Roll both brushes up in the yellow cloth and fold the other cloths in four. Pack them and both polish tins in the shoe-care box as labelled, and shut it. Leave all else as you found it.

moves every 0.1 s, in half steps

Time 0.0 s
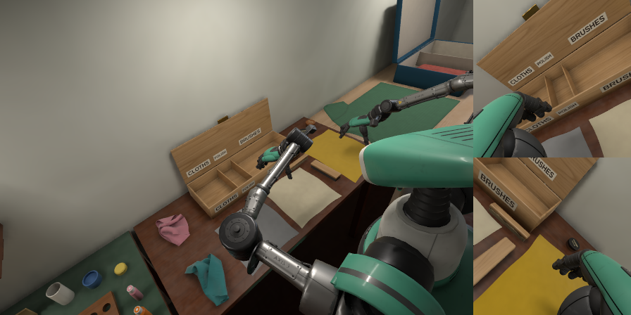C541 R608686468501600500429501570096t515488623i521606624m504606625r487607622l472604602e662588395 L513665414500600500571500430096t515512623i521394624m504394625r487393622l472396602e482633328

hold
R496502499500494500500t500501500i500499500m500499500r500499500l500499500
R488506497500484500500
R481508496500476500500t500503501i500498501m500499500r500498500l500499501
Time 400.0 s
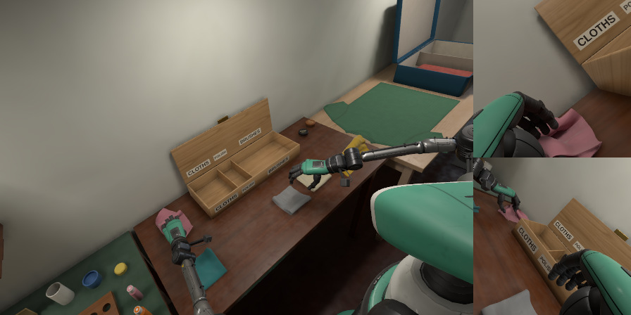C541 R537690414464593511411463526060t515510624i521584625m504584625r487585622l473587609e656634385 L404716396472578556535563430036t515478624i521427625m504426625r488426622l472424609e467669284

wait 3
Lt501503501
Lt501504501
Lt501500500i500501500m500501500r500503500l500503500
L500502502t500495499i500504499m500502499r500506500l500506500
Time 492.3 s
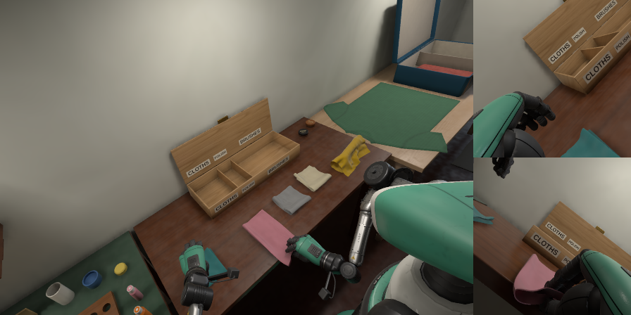C541 R517722361453577544444436553000t516539625i523552626m504552626r487547622l473548610e601667390 L441692346489593536529537412069t515495624i521411626m504411626r487410622l473408608e461641225

hold
R500500500i496485494
hold
hold
Rt503525490i501483493
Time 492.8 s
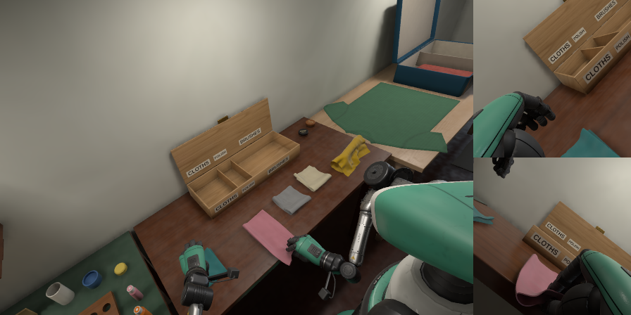C541 R517722361453577544444436553000t514540625i518553626m503550625r487547622l473548610e601667390 L441692346489593536529537412069t515495624i521411626m504411626r487410622l473408608e461641225

hold
hold
hold
R500498500
R497494503498502498500
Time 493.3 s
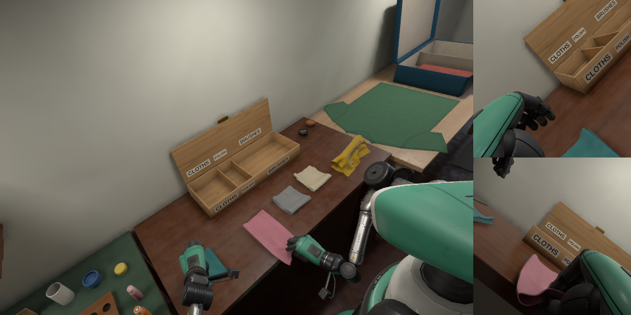C541 R517722361453577544444436553000t514541625i517554626m503551625r487547622l473548610e601667390 L441692346489593536529537412069t515495624i521411626m504411626r487410622l473408608e461641225

R494488507497502495500
R491484510495502495500
R489480514494502492500
R488476516490502491500
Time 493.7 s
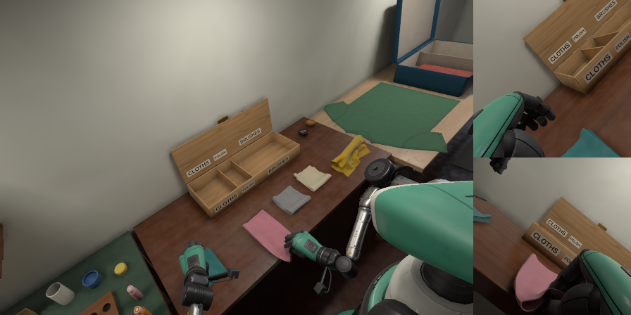C541 R515719364458581541442441556000t514541625i517554626m503551625r487547622l473548610e601665391 L441692346489593536529537412069t515495624i521411626m504411626r487410622l473408608e461641225

R486474515490502490500
R486474517490504490500
R485474519490504490500
R486474517488502489500e502472511
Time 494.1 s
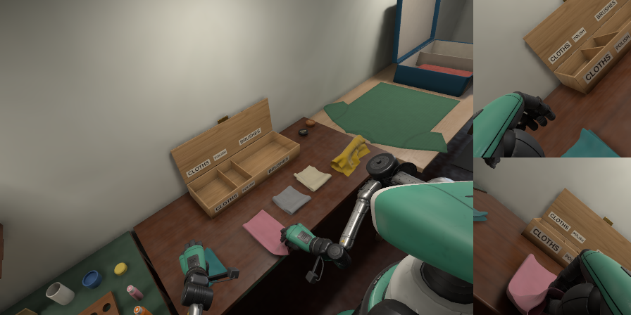C541 R513714367465587536439450562000t514541625i517554626m503551625r487547622l473548610e602661393 L441692346489593536530537412069t515495624i521411626m504411626r487410622l473408608e461641225

R486474515486502489500e500470510
R486472517487502487500
R485470519487502487500
R485470521485502486500
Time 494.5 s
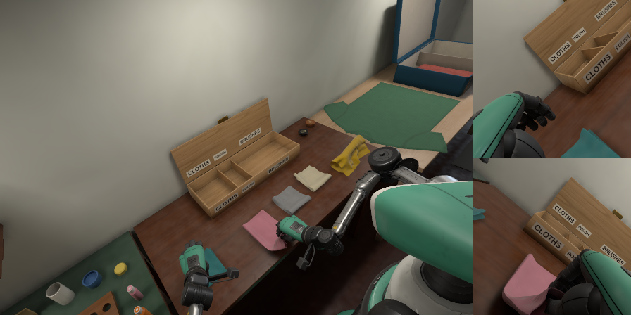C541 R510709370473592529436460566000t514541625i517554626m503551625r487547622l473548610e602655395 L441692346489593536529537412069t515495624i521411626m504411626r487410622l473408608e461641225

R485470521485504486500
R483470521485504484500
R481472520483502484500
R483474521483502484500
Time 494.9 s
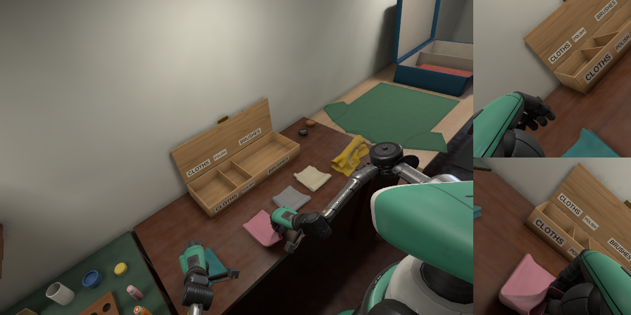C541 R507703374485597517434477572000t514541625i517554626m503551625r487547622l473548610e602651396 L441692346489593536530537412069t515495624i521411626m504411626r487410622l473408608e461641225

R483478521483502484500
R483484521483502486500e487478501
R483490523483502486500
R483496523483502486500
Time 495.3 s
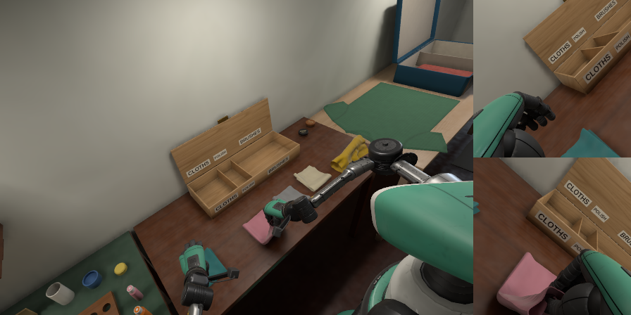C541 R504701378496600505434493575000t514541625i517554626m503551625r487547622l473548610e599647396 L441692346489593536529537412069t515495624i521411626m504411626r487410622l473408608e461641225

R483502521483502486500
R483508521483502486500
R483512523483502486500
R483516523483502486500
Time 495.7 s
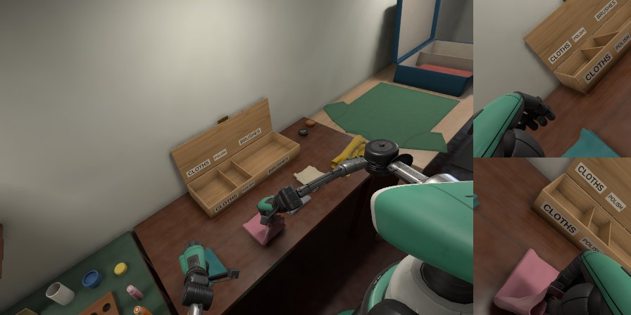C541 R501702382505600494435508575000t514541625i517554626m503551625r487547622l473548610e596647395 L441692346489593536529537412069t515495624i521411626m504411626r487410622l473408608e461641225

R483520523485502486500
R483522523485502486500
R484522523485502486500
R485522521485502486500
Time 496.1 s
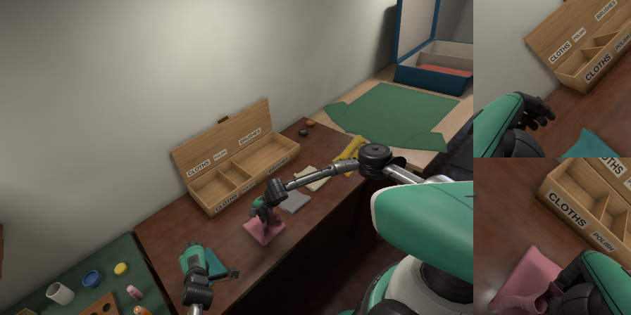C541 R497707386516597481438525574000t514541625i517554626m503551625r487547622l473548610e590648394 L441692346489593536530537412069t515495624i521411626m504411626r487410622l473408608e461641225

R483522521486502489500
R483520521486502489500
R485520521488502491500
R485520521488500491500
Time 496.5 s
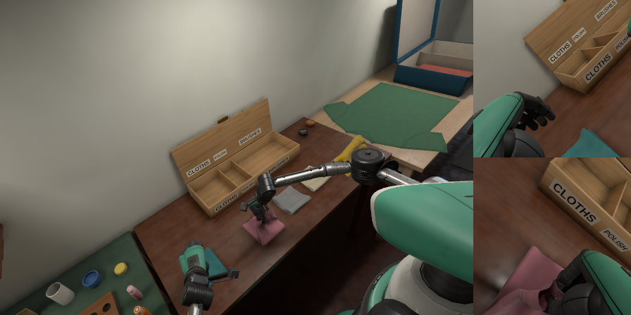C541 R494711390523593472441537572000t514541625i517554626m503551625r487547622l473548610e584650391 L441692346489593536530537412069t515495624i521411626m504411626r487410622l473408608e461641225

R485522521488500491500
R485522521488502489500
R485522519490502490500
R483520519490502491500
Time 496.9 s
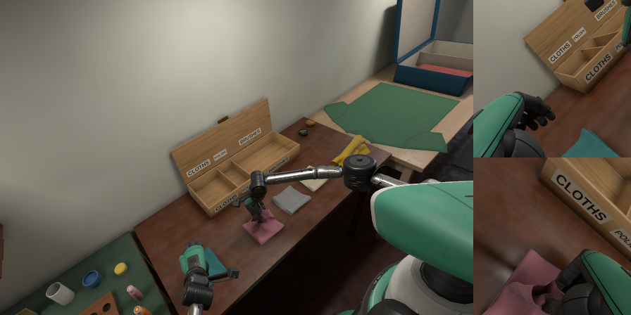C541 R491716394530588464445547569000t514541625i517554626m503551625r487547622l473548610e576652386 L441692346489593536530537412069t515495624i521411626m504411626r487410622l473408608e461641225

R486518517491500494500
R489516514493500494500
R493512511495500495500
R497506505497502497500
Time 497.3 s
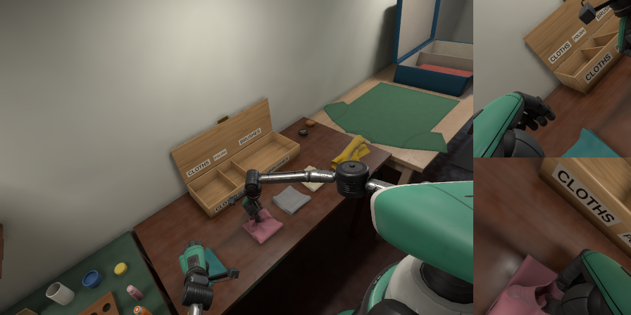C541 R489718396533585459447553566000t514541625i517554626m503551625r487547622l473548610e569652381 L441692346489593536530537412069t515495624i521411626m504411626r487410622l473408608e461641225

R500502502
hold
hold
R502498502500506500500
R502498502500512500500
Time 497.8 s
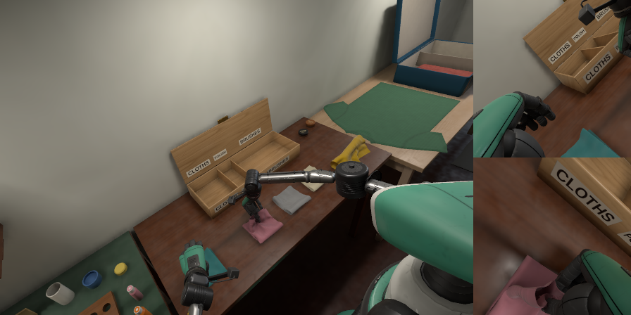C541 R489719397533585458448553567000t514541625i517554626m503551625r487547622l473548610e569653381 L441692346489593536529537412069t515495624i521411626m504411626r487410622l473408608e461641225

R502498502500520500500
R502500502498522500500
R503500503498526500500
R503498505498526500500e505494505
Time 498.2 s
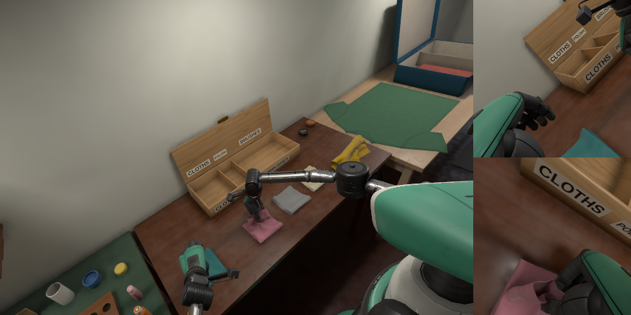C541 R489719397526584453459554574000t514541625i517554626m503551625r487547622l473548610e569653381 L441692346489593536529537412069t515495624i521411626m504411626r487410622l473408608e461641225

R503498505500526500500
R503498505500524500500
R503500503498520500500
R502498502498516500500
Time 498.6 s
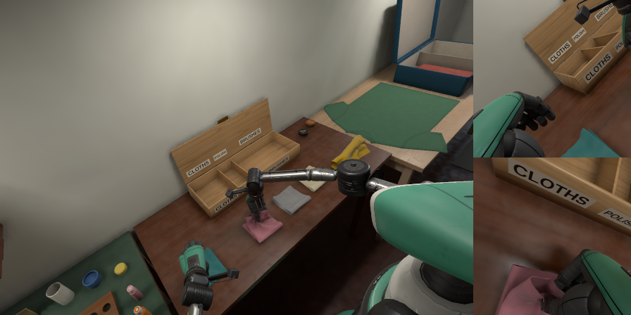C541 R490719398518584449472554579000t514541625i517555626m503551626r487547622l473548610e570652382 L441692346489593536529537412069t515495624i521411626m504411626r487410622l473408608e461641225

R500498500500510500500
hold
hold
R502500500
hold
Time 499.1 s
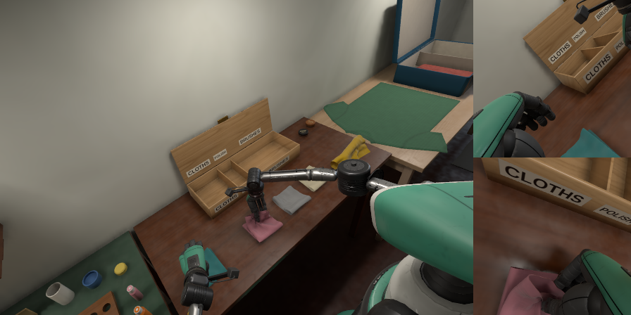C541 R490718398516584448476554581000t514541625i517555626m503551626r487547622l473548610e571652382 L441692346489593536530537412069t515495624i521411626m504411626r487410622l473408608e461641225

R500500500500492500500
R498500498500482500500
R497500497500474500500
R497498497502470500500
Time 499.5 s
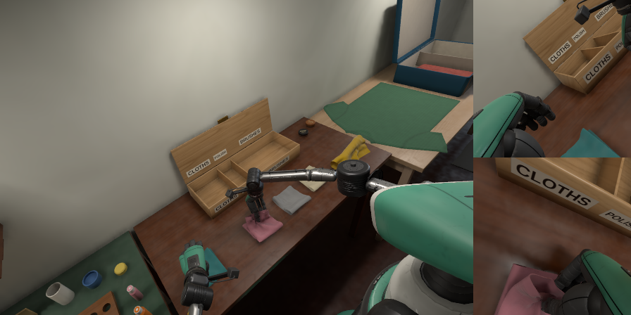C541 R490719398521584450468554577000t514541625i517555626m503551626r487547622l473548610e570652382 L441692346489593536530537412069t515495624i521411626m504411626r487410622l473408608e461641225

R497498497502470500500
R497498497504474501500
R498500500503482503500t503518493i503486495m501496498r500502500l499503500
R500500502507488506500t501508497i504493497m501499499r500504500l499505500
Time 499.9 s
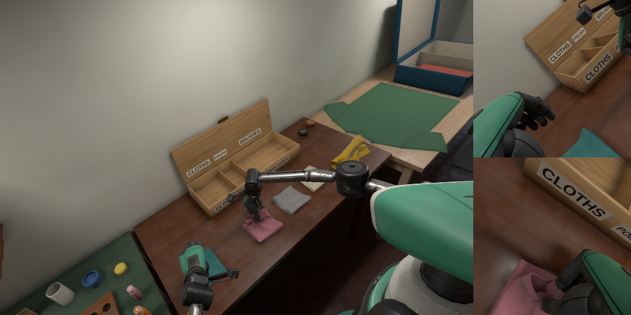C541 R489718398529585456454552571000t515541625i517555627m503551626r487548622l473549610e569652381 L441692346489593536530537412069t515495624i521411626m504411626r487410622l473408608e461641225

R499500504509492506500t500495500i503503499m501507500r500511500l500512500
R499500504511494507500t499499500i502498499m500502500r500505500l500505500
R499500506512496509500t499493500i501504499m500507500r500508500l500507500
R498500508512496509500t500497500i500501500m500502500r500502500l500502500
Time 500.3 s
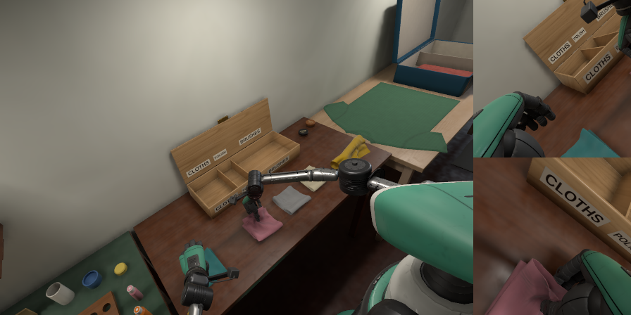C541 R489719399526590464448545573001t515539625i521555626m504555626r487556621l472557610e573653384 L441692346489593536529537412069t515495624i521411626m504411626r487410622l473408608e461641225

R498500510512496509500t500492500i500507500m500507500r500507500l501506499
R495500511512496509500t500499500i500501500m500501500r500501500l500502500e514492509
R495500513512498509500t500495500i500505500m500505500r500505500l500506500
R493498515514498511500t500499500i500501500m500501500r500501500l500502500
